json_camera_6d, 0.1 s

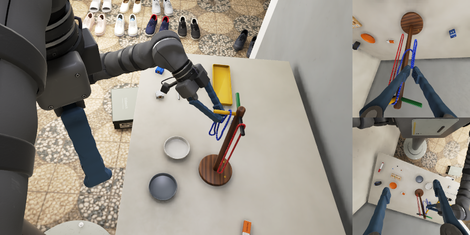R -132 24 369, -7 59 80, -48 -73 49, 124. L 128 -5 796, 61 70 38, 45 -70 55, 6. Camera 903, 7 -59 -80
{"right": {"position": [-0.132, 0.024, 0.369], "rotation": [-0.872, 0.352, -0.339, -0.483, -0.725, 0.490], "gripper": 0.124}, "left": {"position": [0.128, -0.005, 0.796], "rotation": [-0.651, 0.167, 0.740, 0.452, -0.699, 0.555], "gripper": 0.006}}

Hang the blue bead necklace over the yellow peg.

{"right": {"position": [-0.132, 0.024, 0.369], "rotation": [-0.872, 0.352, -0.339, -0.483, -0.725, 0.491], "gripper": 0.124}, "left": {"position": [0.124, 0.022, 0.822], "rotation": [-0.651, 0.167, 0.740, 0.451, -0.699, 0.554], "gripper": 0.000}}
